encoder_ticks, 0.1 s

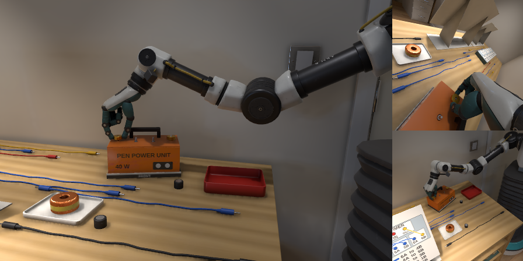R joints 53 29 61 32 -78 -19, 635 -465 928, -1 -1 -100, 100 10 -1, 9, tips 15 30 124, 15 65 125, 7 44 64, -9 41 58, -21 41 52. Torso joints 322. Base. Camera 539 359 1138, -15 -96 -23, -99 15 3
2646,2376,2744,2407,1159,1828,9,15,30,124,15,65,125,7,44,64,-9,41,58,-21,41,52,322,0,0,2048

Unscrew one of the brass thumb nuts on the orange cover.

2723,2393,2617,2514,1129,1597,0,16,46,119,18,45,119,7,45,62,-10,42,57,-21,41,52,322,0,0,2048
